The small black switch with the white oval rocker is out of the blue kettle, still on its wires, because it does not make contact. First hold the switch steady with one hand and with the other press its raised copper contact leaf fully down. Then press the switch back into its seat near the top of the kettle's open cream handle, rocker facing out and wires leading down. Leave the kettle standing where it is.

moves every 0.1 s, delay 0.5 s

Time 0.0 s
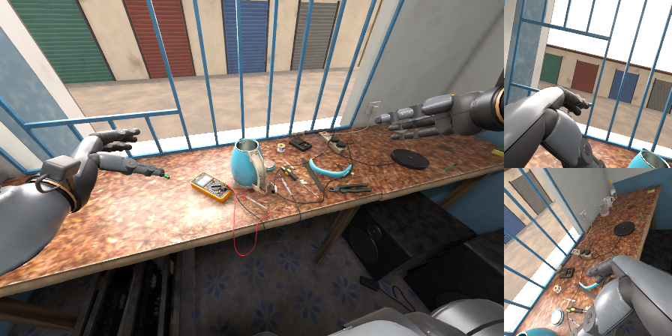C541 R575542339436551557576533556096t517487622i529606624m506607625r482607621e623572245 L441554324548550572566534433096t517513622i529394623m506393625r482393621e378529206

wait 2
Lr501511502
Lr504542495
Lr505563468
Lr504551450
Lr501524457
hold
Lr500501493
Lr500500495
Lr500499496
Rr501490501
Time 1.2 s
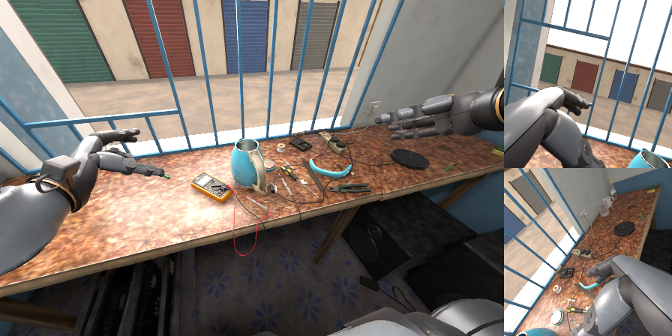C541 R575542339436551557576533556096t517487622i529606624m506607625r482607621e622572245 L441554324548550572566534433096t517513622i529394624m506393625r487459583e378529206

Rr504458495
Rr505437468
Rr504449448
Rr501477454
hold
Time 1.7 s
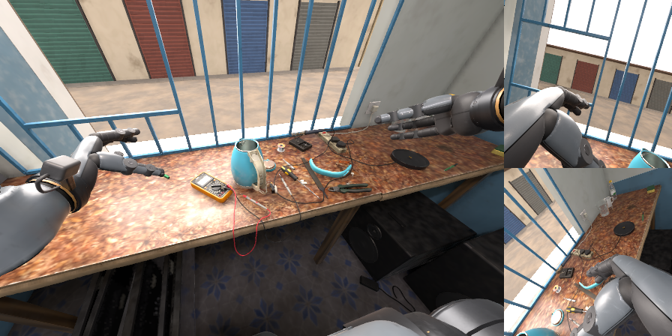C541 R575542339436551557576533556096t517487622i529606624m506607625r482606621e622572245 L441554324548550572566534433096t517513622i529394624m506393625r487460567e378529206

Rr500500492
hold
hold
L500501499499500498500
L500502498498500495500
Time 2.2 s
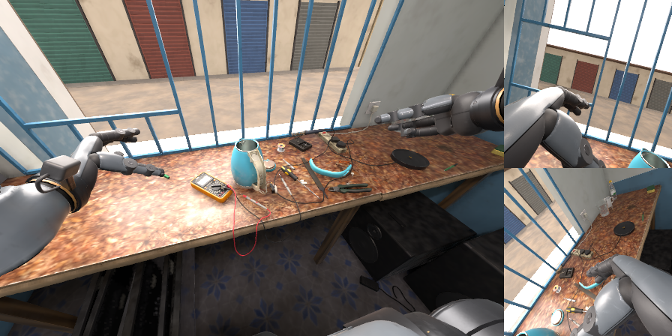C541 R575542339436551557576533556096t517487622i529606624m506607625r487540571e622572245 L441554324548550572566534433096t517513622i529394623m506393625r487460567e378529206

L500503498497499492500
L501504497496499489500
L501504496495499486500
L502504495494499482500
L503503494493499478500
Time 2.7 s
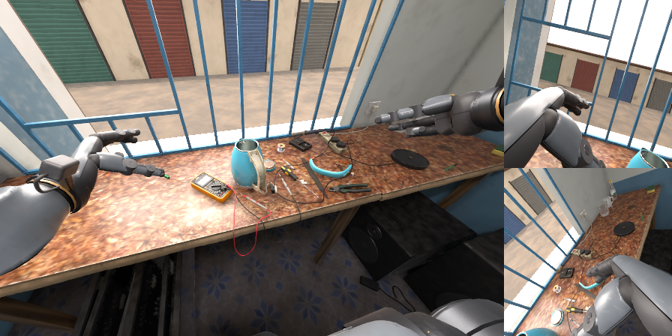C541 R575542339436551557576533556096t517487622i529606624m506607625r487540567e622572245 L441555324550549571567530432096t517513622i529394623m506393625r487460567e378529206

L504501493492499474500e498510493
L505499493491498471500e497513493
L506496494491498468500e497513494
L507494495491498464500e497514494
L508489495491498460500e497515495
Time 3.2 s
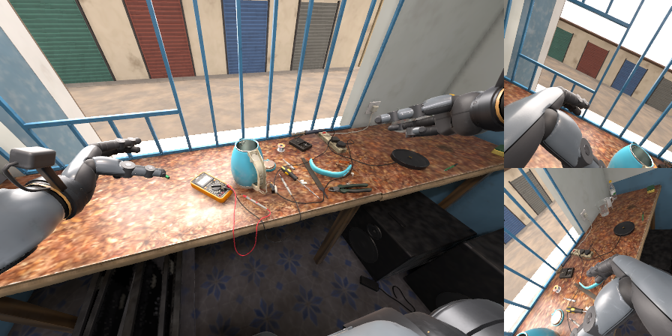C541 R575542339436551557576533556096t517487622i529606624m506607625r487540567e622572245 L443556322561540568573503432096t517513622i529394623m506393625r487460567e378531203

L508484495490498457500e497517496
L507479497490498455500e496518498
L505476499489498452500e496520501
L502472501488499449500e495523502
L498470503488500446500e497524506
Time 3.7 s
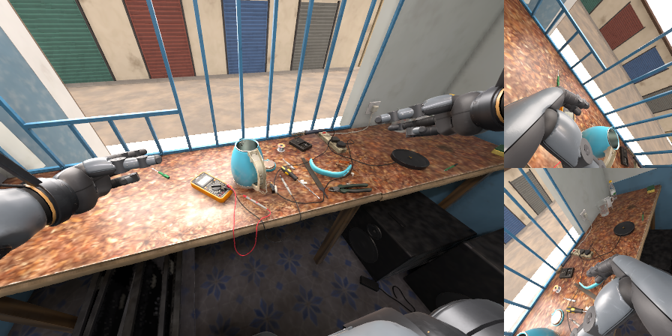C541 R575542339436551557576533556096t517487622i529606624m506607625r487540567e622572245 L447552318574506567559446440096t517513622i529394623m506393625r487460567e376538200

L494469506486500444500e495525508
L491471508484502443500
L489474511483503443500
L487479516481504442500
L487485520478505443500
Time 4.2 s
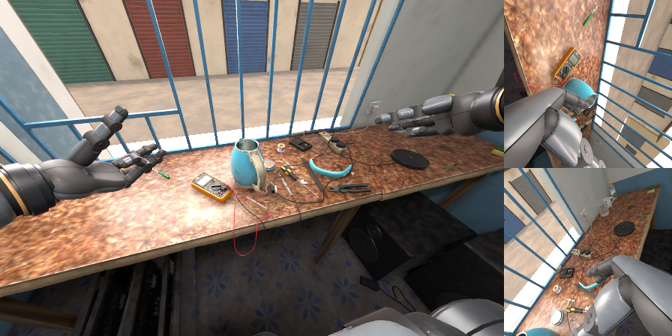C541 R576542339436551557576533556096t517487622i529606624m506607625r487540567e622572245 L448536318554459573488410458096t517513622i529394623m506393625r487460567e374549201

L489493524476507444500
L494502527473508446500
L500510529471509448500
L509517531468510451500
L518525531466511455500e502509533
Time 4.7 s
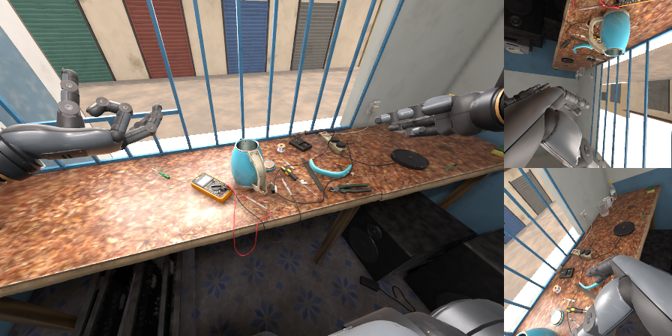C541 R575542339436551557576533556096t517487622i529606624m506607625r487540567e622573245 L440523327506456590408462488096t517513622i529394623m506393625r487460567e372562210

L527531529464511458500e504507535
L536538525461511463500e505504535
L541540520461510468500e507500535
L546545516460508472500e509500536
L548549516459505478500e514503541
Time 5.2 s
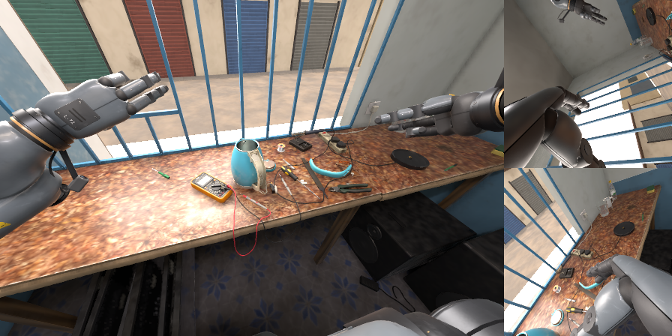C541 R575542339436551557576533556096t517487622i529606624m506607625r487540567e623572245 L442532343506512599415552498096t517513622i529394623m506393625r487460567e372569227

L545549516463501487500e519509543
L539544514469499496500e522512540
L533538510476499502500e524515535
L531533504480500504500e526515531
L531530498481501505500e525513527
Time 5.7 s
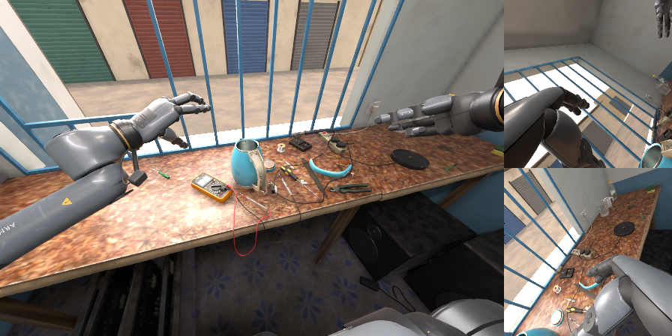C541 R575542339436551557576533556096t517487622i529606624m506607625r487540567e623573245 L466557354542564564453576455096t517513622i529394623m506393625r487460567e377571248

L530527493483502506500e525510524
L529525490485503507500e524508521
L527521489487504507500e522506519
L523517488489504506500e520505516
L519514488490503506500e518504513
